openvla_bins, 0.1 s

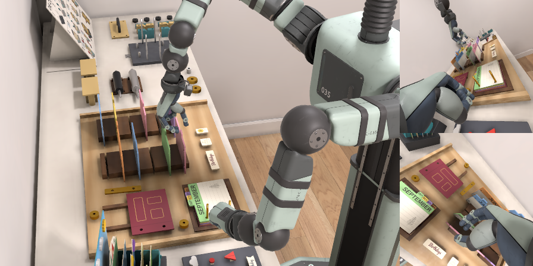R -54 -20 1525, 52 67 54, -85 49 21, 18, tips 12 24 104, 20 54 105, 6 55 105, -8 34 55. L 65 223 1338, 4 51 86, 68 61 -40, 0, tips 18 -37 68, 14 -41 105, 5 -36 63, -8 -34 56. Base. Camera 1087, 1 -80 -60

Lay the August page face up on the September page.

127 122 135 124 118 138 56 128 128 128 128 128 128 128 128 128 128 128 128 128 128 128 128 128 128 0 128 128 128 128 128 128 128 128 128 128 128 128 128 128 128
